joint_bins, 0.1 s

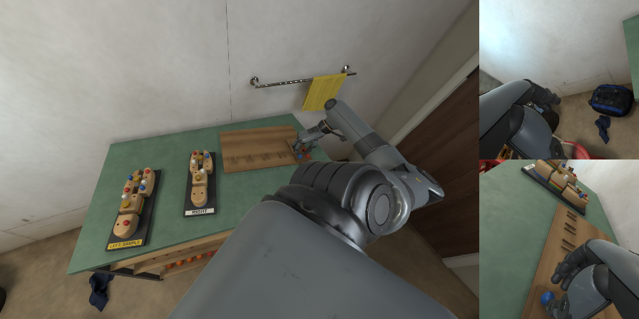R joints -44 50 49 87 101 -84 -79, 179 -656 66, -2 1 -100, 82 57 -1, 22, tips 16 28 124, 25 66 125, 6 66 124, -13 40 67. L joints -10 63 45 133 75 -98 20, 414 443 356, 0 0 -100, -100 0 0, 96, tips 17 13 122, 29 -106 123, 6 -107 125, -18 -107 121. Torso joints 659. Base. Head -52 50. Camera 97 -61 629, 39 -51 -77, -79 -61 0

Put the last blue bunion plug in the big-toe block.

130 127 125 125 126 130 126 58 128 128 128 128 128 128 128 128 128 128 128 128 128 128 128 128 128 128 128 255 128 128 128 128 128 128 128 128 128 128 128 128 128 128 128 128 128 128
